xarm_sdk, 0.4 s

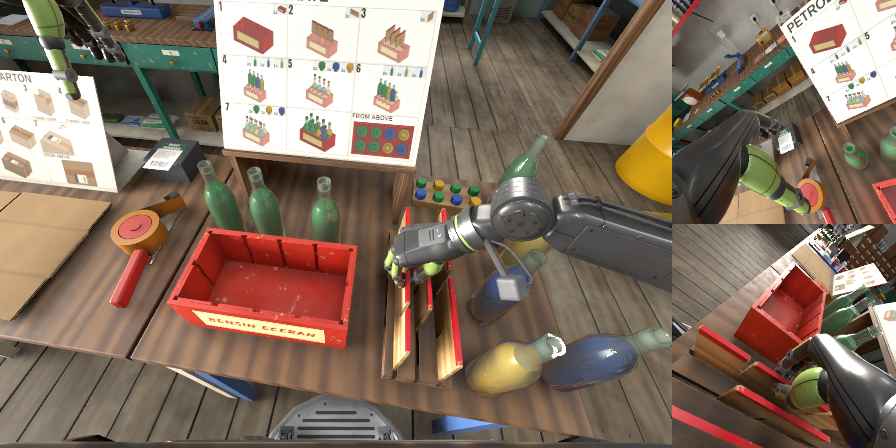R 342 -128 131, 1 0 -100, 14 99 0, 1, tips 15 38 124, 24 55 126, 6 55 125, -10 40 65, -21 39 58. L 522 344 416, -1 0 -100, -100 -1 1, 96, tips 15 12 123, 21 -106 124, 4 -106 125, -13 -107 122, -28 -104 102. Base. Head 0 52. Camera 98 1 601, 62 0 -78, 0 -100 0
right.set_servo_cartesian([341.8, -128.4, 131.2, 179.9, 0.4, 171.7])
right.set_gripper_position(13)
right.move_thumb(15.3, 38.4, 124.4)
right.move_index(23.6, 55.0, 125.5)
right.move_middle(5.9, 54.7, 125.4)
right.move_ring(-9.8, 40.3, 64.7)
right.move_little(-21.2, 39.0, 58.1)
left.set_servo_cartesian([521.8, 344.3, 416.5, 179.4, -0.2, -89.6])
left.set_gripper_position(850)
left.move_thumb(15.1, 12.0, 123.1)
left.move_index(21.1, -105.6, 124.2)
left.move_middle(4.0, -106.2, 125.3)
left.move_ring(-12.5, -106.9, 121.5)
left.move_little(-28.1, -104.4, 102.2)
base.move(0.0, 0.0, 0.0)
head.move(0.1, 51.6)

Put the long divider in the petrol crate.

right.set_servo_cartesian([341.8, -128.0, 144.9, 179.9, 0.4, 171.7])
right.set_gripper_position(0)
right.move_thumb(17.3, 61.9, 114.5)
right.move_index(21.9, 45.8, 120.7)
right.move_middle(4.9, 42.7, 119.4)
right.move_ring(-9.8, 39.9, 60.7)
right.move_little(-20.2, 40.0, 55.1)
head.move(0.0, 51.5)
